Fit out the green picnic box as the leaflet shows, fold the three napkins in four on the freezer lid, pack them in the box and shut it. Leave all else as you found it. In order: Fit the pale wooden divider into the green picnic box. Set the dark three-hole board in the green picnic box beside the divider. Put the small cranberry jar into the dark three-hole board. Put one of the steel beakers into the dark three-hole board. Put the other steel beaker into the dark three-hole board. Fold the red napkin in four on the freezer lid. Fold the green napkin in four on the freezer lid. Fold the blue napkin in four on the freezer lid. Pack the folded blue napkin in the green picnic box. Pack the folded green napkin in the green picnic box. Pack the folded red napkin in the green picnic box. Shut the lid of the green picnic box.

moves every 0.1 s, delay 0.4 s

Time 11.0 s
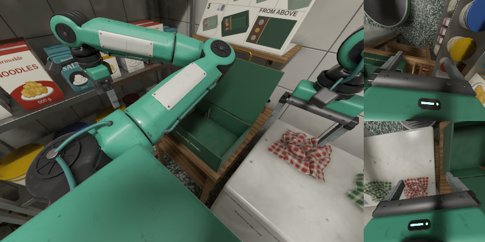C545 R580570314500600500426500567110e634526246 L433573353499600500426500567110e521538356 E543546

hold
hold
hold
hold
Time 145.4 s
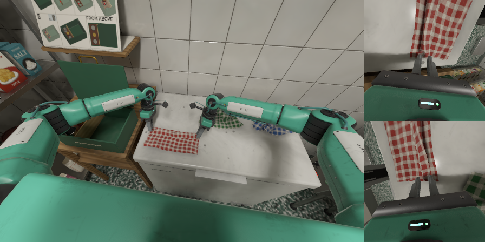C551 R524655352470591470512535593032e612582314 L456655363499594466487466407025e387589322 E509552

R504481505e501487503 L503481505
R504481505502500499500e501488503 L504480505501500500500
R507481504507500499500e509487499 L505481502507500499500e497490502
R511482502512500499500 L506482499512500498500
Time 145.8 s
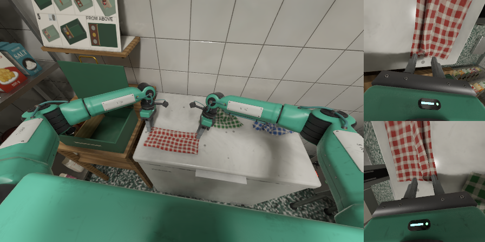C551 R524654353470590470512535593038e612581314 L456654363499594466487466407037e387588323 E509552

R514482502514500498500 L507482497514500497500
R513483502515500498500 L508482497515500497500
R513482503515500498500 L508482498515500498500
R512483502514500498500 L507484499514499498500
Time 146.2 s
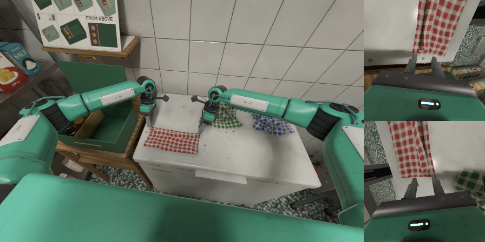C551 R526647355470592473513532594038e615575314 L457647365499595467487468406037e387584324 E509552

R507489501508500499500 L505490499508499498500
L502496499503500499500
hold
R500500499500500500500 L500500499
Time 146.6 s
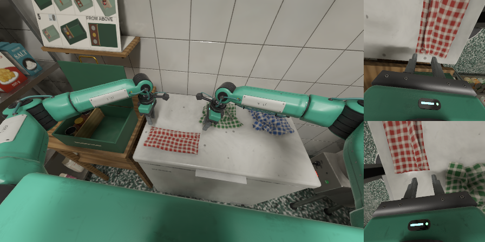C551 R532638357473596496513508599038e624568310 L461638365502600492486492401037e381581321 E509552

L500499498
hold
hold
hold
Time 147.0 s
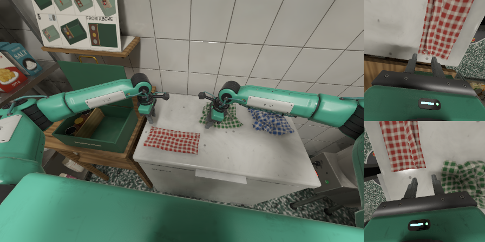C551 R534636358474596503513500599038e626566309 L462636365504600500487501401037e379580320 E509552

R500500499
hold
hold
hold
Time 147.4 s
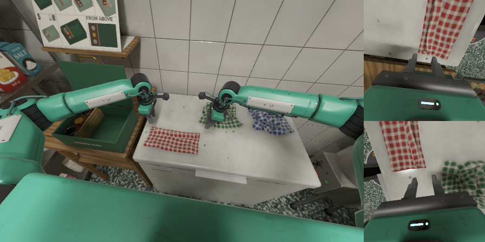C551 R534636358474596503513500599038e626566308 L462636365504600500487500401037e379580320 E509552

R493505483500500497500 L495506487
R485512467500500495500 L490512475
R481514461500500495500 L488514470
R481513461499500495500 L489514469
R481515462499500495500e483505511 L489514470
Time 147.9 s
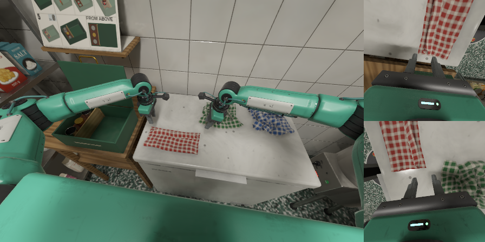C551 R534636358474596503513500599038e626566308 L462636365504600500487500401037e379580320 E509552

R483515464499500495500 L489514472
R488516472 L493517478
R492519479 L496519484
R495521483 L498520487
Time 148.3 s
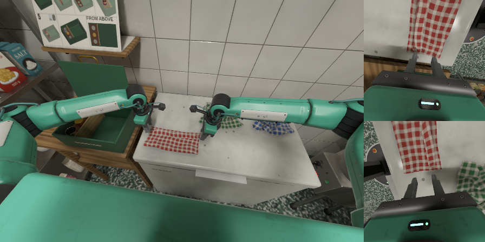C550 R526642342481598503513500599038e622568311 L458642353504600500487501401037e373582313 E509552

R496519485 L498519488
R498511490 L499511492
hold
hold
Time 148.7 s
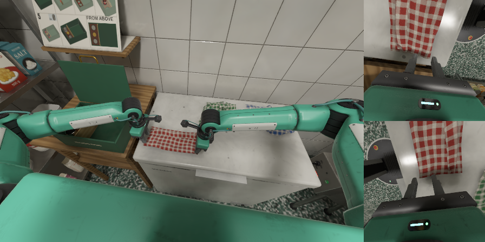C550 R521648331486599502513500599038e617572314 L454649344504600500487501401037e369584307 E509552

hold
hold
hold
R500499500 L501498500
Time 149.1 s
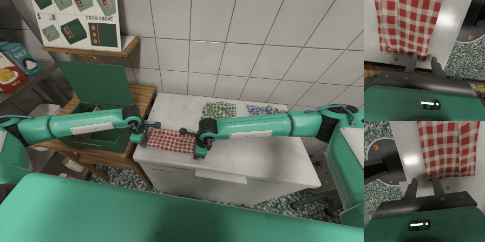C551 R519655326486599502513500599038e616576314 L453655340503600500487501401037e368585305 E509552

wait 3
R503505503 L501506499
R505510507 L501513499
R504509504 L501511499
R501506500 L500506499
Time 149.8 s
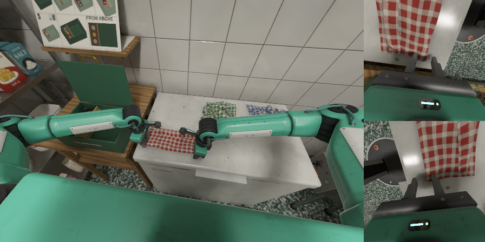C551 R519655326486599502513500599038e616576314 L453655341503600500487500401037e368585305 E509552

R500504499 L500504498
R500503499 L500503498e502499502
L501501499
R501501499
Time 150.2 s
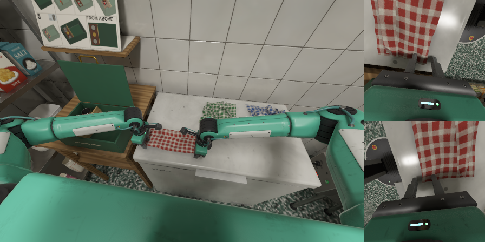C551 R520658328486599502513500599038e616578313 L453659341503600500487500401037e368587305 E509552

hold
hold
R501501499500500500497 L500500499499500500497
hold
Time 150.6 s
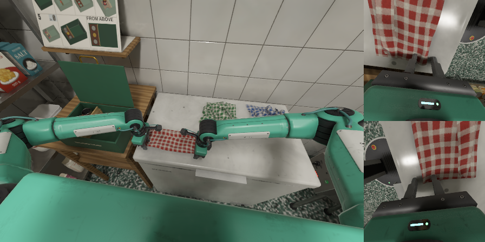C550 R520660329486599502513500599038e615579313 L453661341503600500487501401037e369587306 E509552

R501501499500500500497 L501500499500500500497
hold
R501501498499500500497 L501500498500500500497
hold
R501501498500500500497 L500500499499500500497
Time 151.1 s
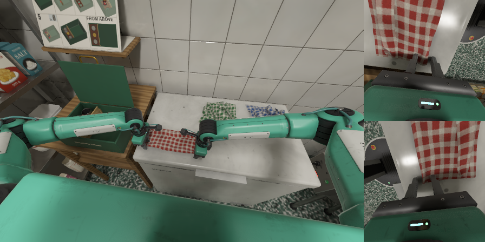C550 R520660329486599502513500599035e615579313 L453661341503600500487500401034e369587306 E509552

hold
R500501498499500500497 L501500499500500500497
hold
R501501499500500500497 L500501498500500500497
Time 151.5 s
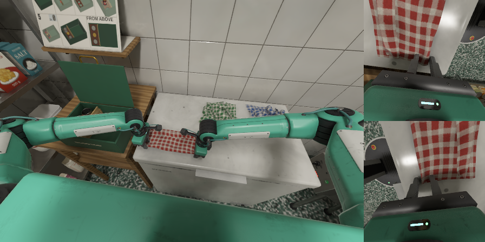C550 R520660329486599502513500599026e616579313 L453661341503600500487501401026e369587306 E509552

R501501499
R501501499500500500497 L500500499500500500497
hold
R500501498499500500497 L501501499499500500497
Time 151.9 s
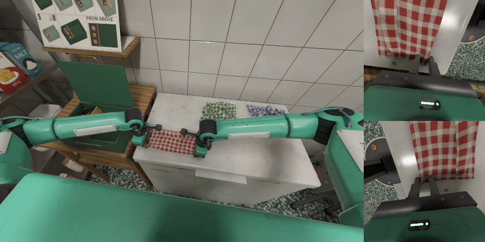C550 R520660328486599502513500599023e615579313 L453661341503600500487500401023e369587306 E509552

hold
R501501499500500500497 L500500499500500500497
hold
R501501499500500500497 L501501499500500500497
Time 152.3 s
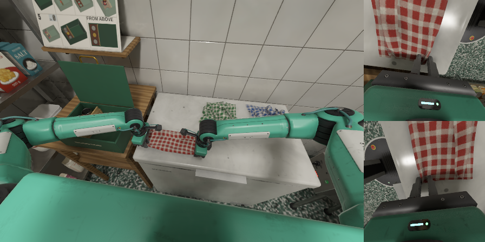C550 R520660329486599502513499599017e615579313 L453661341503600500486501401017e369587306 E509552

hold
R501501499500500500497
hold
hold
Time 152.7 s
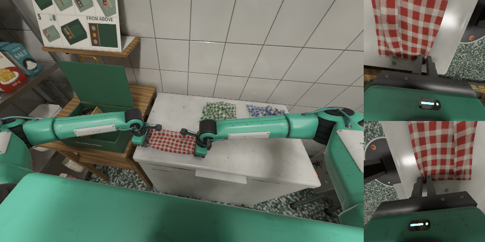C550 R520660328486599502513500599008e615579313 L453661341503600500486500401010e369587306 E509552

L500501499500500500496
L500501499500500500509
L501502498500500500497
L501501499500500500497
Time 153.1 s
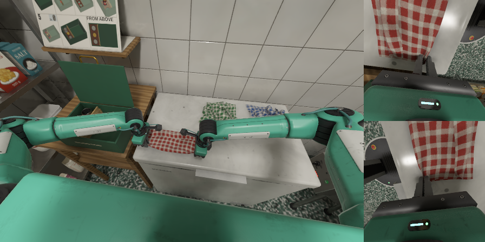C550 R520660328486599502513500599002e615579313 L453661341503600500486500401010e369587306 E509552

hold
L501500499500500500497
hold
hold
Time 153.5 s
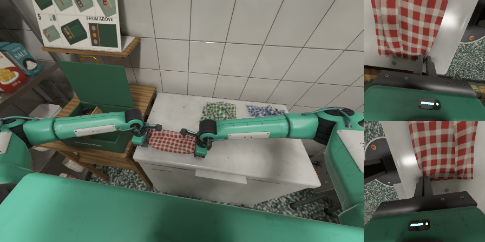C550 R520660328486599502513500599002e616579313 L453661341503600500486500401009e369587306 E509552

L500500499500500500509
R501500500500500500497 L500499499500500500505
R501495502 L501494500
R501490504 L501488502
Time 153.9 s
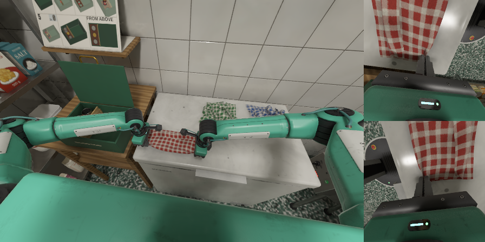C550 R520660328486599502513500599002e615579313 L453661341503600500486500401002e369587306 E509552

R501487504500500500505 L501485503
R502485505 L501483504
R503478512 L502477510
R504471518 L503471516
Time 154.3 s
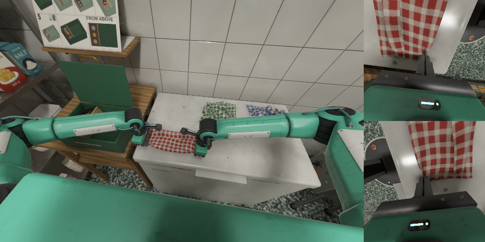C550 R520659329486599502513500599002e616578313 L453660341503600500486500401002e369587306 E509552

R504468521e501478504 L504468519
R504467522 L504468519
R504468521 L503467520
R504469520 L503468519
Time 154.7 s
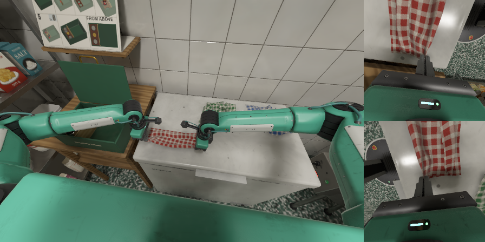C550 R521652333486599502513500599002e616574314 L454652344503600500486500401002e369584307 E509552

R504471519 L504471517
R504473518 L503474516
R504475518 L503475516
R503475518 L504475516
